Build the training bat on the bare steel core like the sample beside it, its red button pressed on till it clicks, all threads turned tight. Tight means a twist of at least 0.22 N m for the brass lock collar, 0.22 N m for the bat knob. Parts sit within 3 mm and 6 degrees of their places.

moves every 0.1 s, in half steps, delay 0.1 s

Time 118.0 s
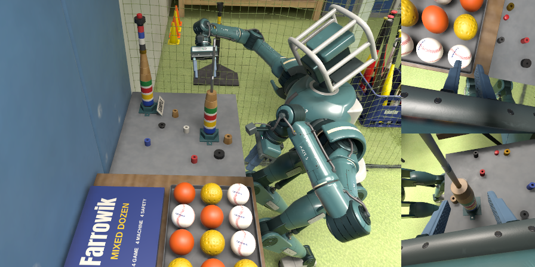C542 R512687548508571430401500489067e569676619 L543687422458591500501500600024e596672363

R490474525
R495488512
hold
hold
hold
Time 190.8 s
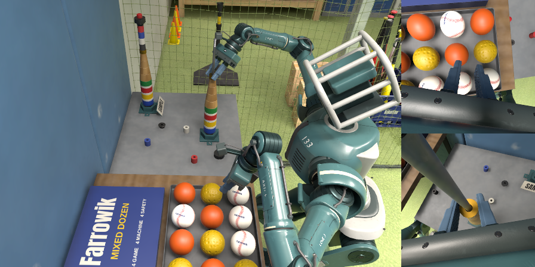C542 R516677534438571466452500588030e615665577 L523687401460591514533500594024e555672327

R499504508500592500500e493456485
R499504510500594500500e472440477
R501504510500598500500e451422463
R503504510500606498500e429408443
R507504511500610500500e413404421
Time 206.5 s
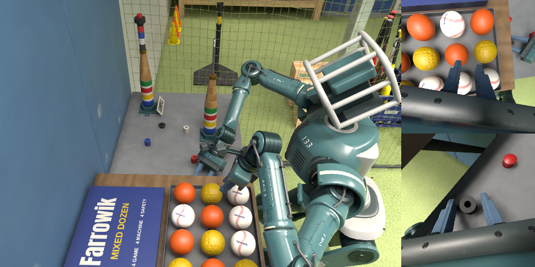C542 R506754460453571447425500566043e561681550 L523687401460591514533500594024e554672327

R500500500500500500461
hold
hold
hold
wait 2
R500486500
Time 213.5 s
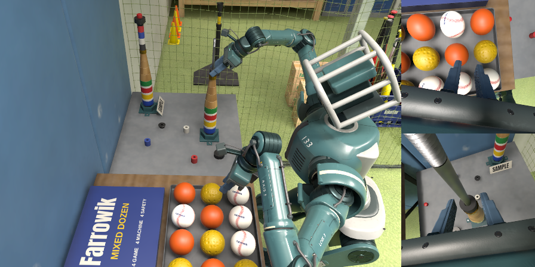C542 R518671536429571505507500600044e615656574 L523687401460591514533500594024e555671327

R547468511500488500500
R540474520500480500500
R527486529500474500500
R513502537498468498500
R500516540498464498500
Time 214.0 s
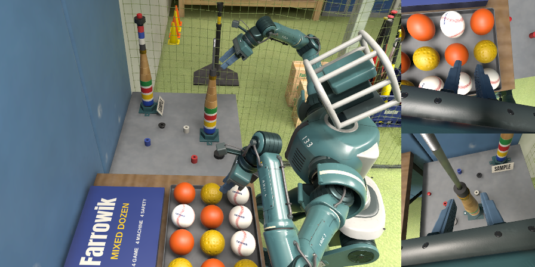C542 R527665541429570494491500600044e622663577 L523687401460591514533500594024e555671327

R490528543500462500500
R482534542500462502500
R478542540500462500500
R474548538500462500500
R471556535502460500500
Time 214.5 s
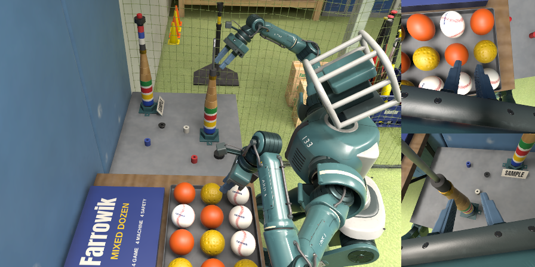C542 R524674552436571470458501591044e625670578 L523687401460591514533500594024e555671327

R469562531502462502500
R465570527500462502500e468490497
R464576523500462500500e454490496
R460582516502462500500e440496494
R457594508502462500500e431502491
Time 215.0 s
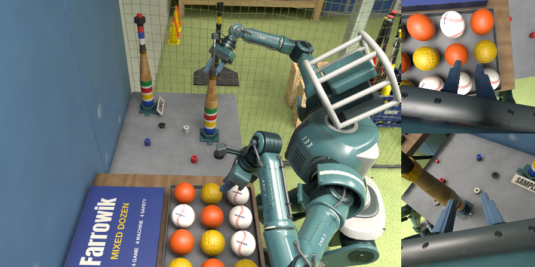C542 R515691559450571450430501571044e617670578 L523687401460591514533500594024e554672327

R456596498500466502500e425508489
R457596490500470502500e425514485
R456594480500476500500
R454594472502480500500
R457592464502484500500
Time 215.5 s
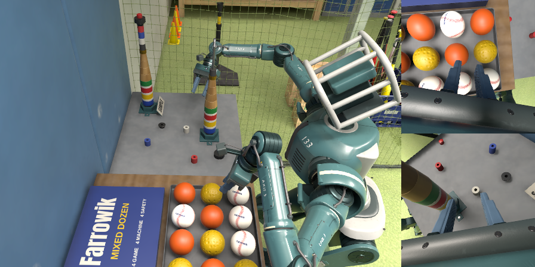C542 R503717557466571438413501549044e597672575 L523687401460591514533500594024e554672327

R460592460502488502500
R464586460
R469578463500500500500
R479558472500504500500
R488538483
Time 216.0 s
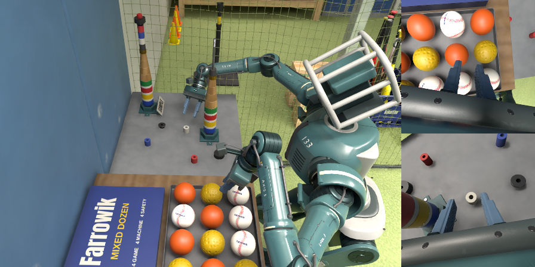C542 R494737547470571436410500543044e583682569 L523687401460591514533500594024e554672327

R495518491500504500500
R498506498
hold
hold
R497508494
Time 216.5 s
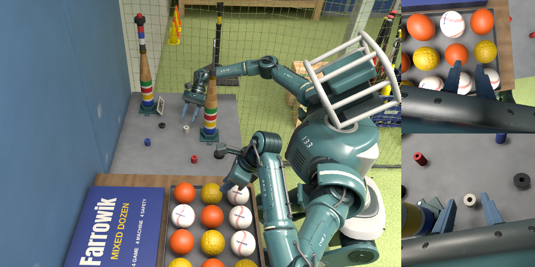C542 R492743545468571437411500545044e582684569 L523687401460591514533500594024e554672327

R493520485
R490538479e481510490
R490550481
R491544487
R497534494
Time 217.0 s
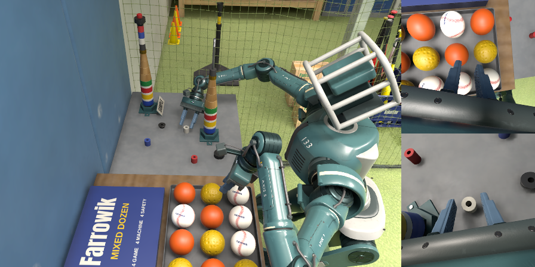C542 R491750542468571437411500545044e579686567 L523687401460591514533500594024e554672327

R500518500
hold
hold
R500500500500500500460
R500500500500500500460
R500500500500500500460
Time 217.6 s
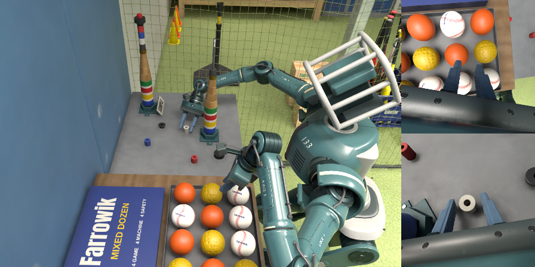C542 R490754541468571437411500545042e578689566 L523687401460591514533500594024e554672327

R500500500500500500467
R500500500
hold
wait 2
R500486500
R500468502
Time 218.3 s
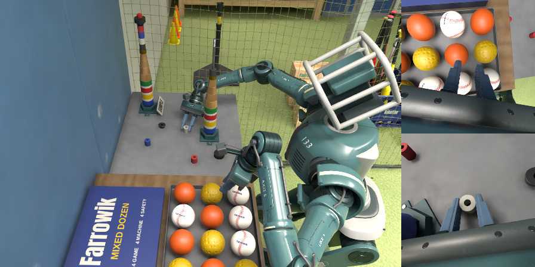C542 R490754541468571437411500545026e578689566 L523687401460591514533500594024e554672327

R499440506500502500500
R499420510500504500500
R498402516500506500500
R498394520500508500500
R498392524500512500500e519446508
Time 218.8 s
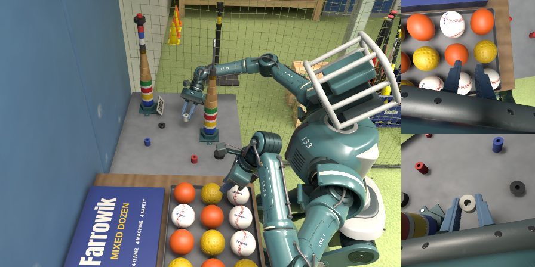C542 R490738543466571438412500547026e581681568 L523687401460591514533500594024e554672327

R500394524500512500500
R502392526500514500500
R504394526500514500500
R504392524500516500500
R506392523500518500500
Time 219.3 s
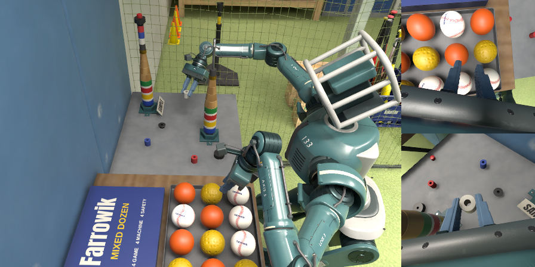C542 R490707550459571443419500558026e587669570 L523687401460591514533500594024e555672327

R508392521500518500500
R510392517500520500500e523452494
R515392513500522500500
R517392508500524500500
R522394506500526500500
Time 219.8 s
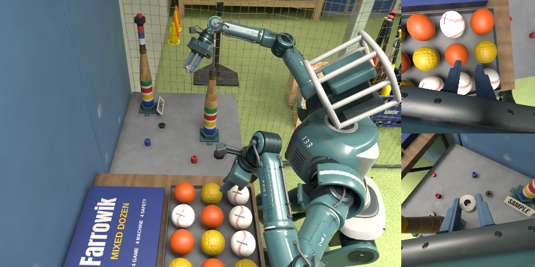C542 R493679555449571451431500572026e593658569 L523687401460591514533500594024e554672327

R524396498500526500500
R531396491500528500500
R534398485500532500500e540450486
R538404480500536500500e542450484
R541408472500538500500e535462487
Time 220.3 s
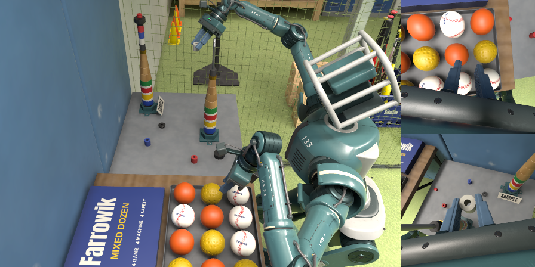C542 R501651553438571466453500588026e602647567 L523687401460591514533500594024e554672327

R542420464500536498500e527474491
R542432462500536498500e521476488
R540442458500538500500e517478488
R538452455500538500500e509480487
R532468459500536500500e503484488
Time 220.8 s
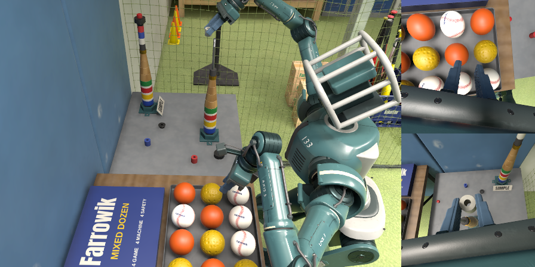C542 R511634544431571487481500598026e609639564 L523687401460591514533500594024e554672327

R526482464500532500500e499486490
R514498475498524500500e497494494
R505508486498516500500e496500500
hold
R500504498500502500500
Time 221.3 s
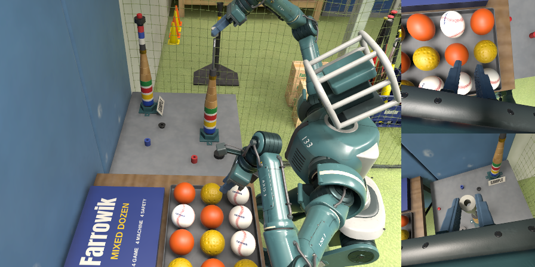C542 R517630536429571505507500600026e609636562 L523687401460591514533500594024e555672327

hold
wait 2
R500502500
R500506498
R500510498
R500512500
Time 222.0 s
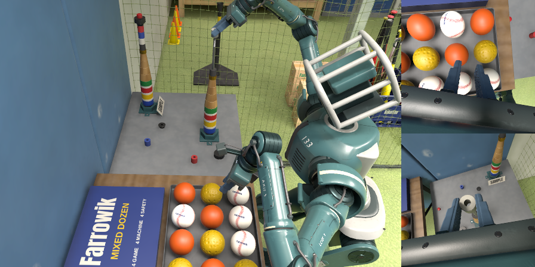C542 R517631536429571505507500600026e609637562 L523687401460591514533500594024e555671327

R500512500
R500512500
R500512500
R500512500
R500510500
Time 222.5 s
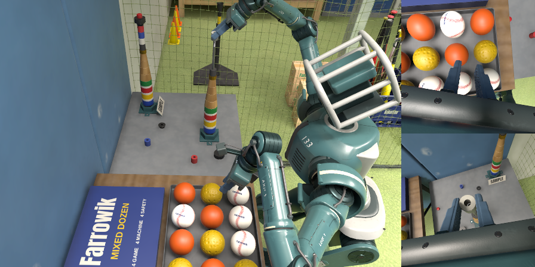C542 R517634536429571505507500600026e610638563 L523687401460591514533500594024e555671327

hold
hold
hold
R500510500
R500526500
R500550500
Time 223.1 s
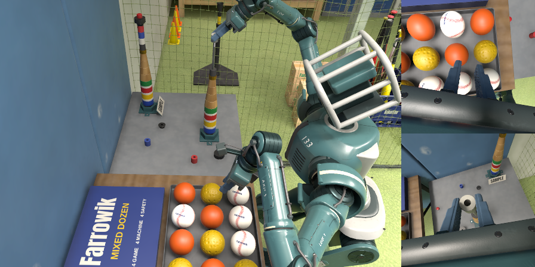C542 R517635536429571505507500600026e610639564 L523687401460591514533500594024e555671327

R500568500
R500584500
R500592500
R500580498e514532519
R500564498
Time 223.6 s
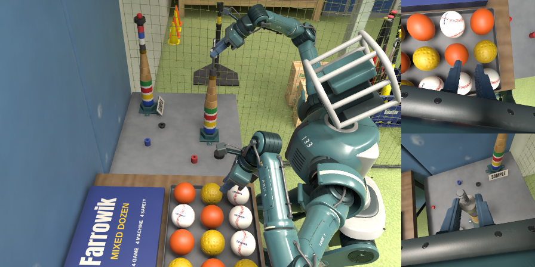C542 R517654536429571505507500600026e612648570 L523687401460591514533500594024e555672327

R502544500
R500532500500500498519
R500514500
hold
hold
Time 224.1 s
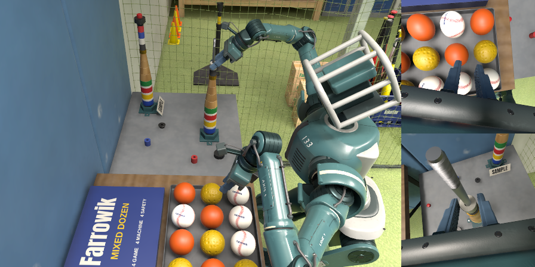C542 R517665536430571505507500600037e614652572 L523687401460591514533500594024e555671327

hold
hold
R514496497
R531494493500502500500
R550492485500504500500
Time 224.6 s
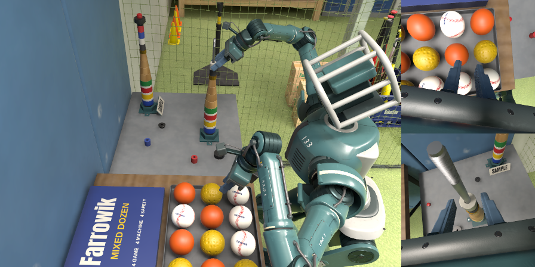C542 R519665536430571505507500600045e615653573 L523687401460591514533500594024e555671327

R559498475500506500500
R550510463500510500500e506506503
R531524451500514500500e488490495
R502544442500518500500e467468483
R478560438500520500500e449452471
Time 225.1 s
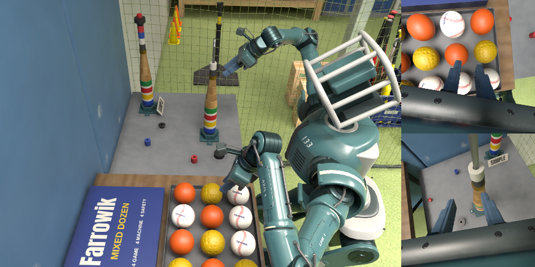C542 R530667526430571511516500599045e617654573 L523687401460591514533500594024e555672327

R458572440500520498500
R443574446500518500500
R434574456500518500500
R427574465500518500500
R420572472500516500500e407492445
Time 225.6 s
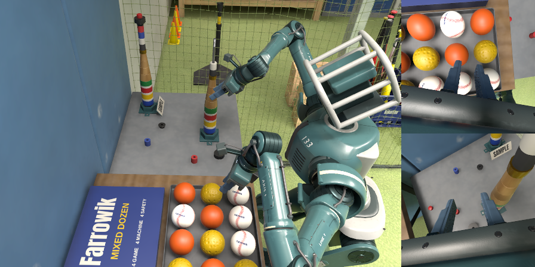C542 R517686513434571524533499594045e598643563 L523687401460591514533500594024e554671327

R418572478500516502500e413502445
R417570484500516502500e415514446
R415568490500516502500e419524448
R412566498500516500500e424532451
R411566504500518500500e430540451
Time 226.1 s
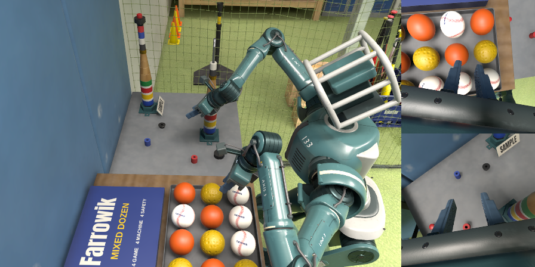C542 R495705508438571533547500589045e575644549 L523687401460591514533500594024e554671327

R411566510500518500500e434546450
R411564512500518502500e439550448
R412562518500518502500
R411564524500518502500
R413564528500516500500
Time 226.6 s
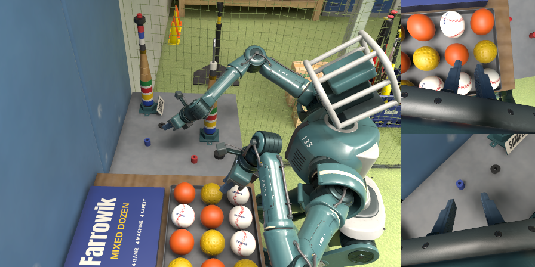C542 R472722510444571543560500580045e557656535 L523687401460591514533500594024e554671327

R415566532500514500500
R425564533500510502500
R437562532500506502500
R457548526
R474534520500498500500
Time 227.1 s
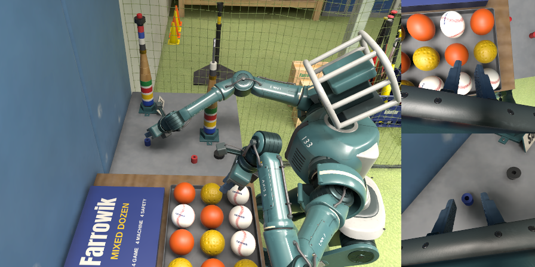C542 R454738516448571548568500574045e547676521 L523687401460591514533500594024e554672327

R487516513
hold
hold
hold
hold
R496510504
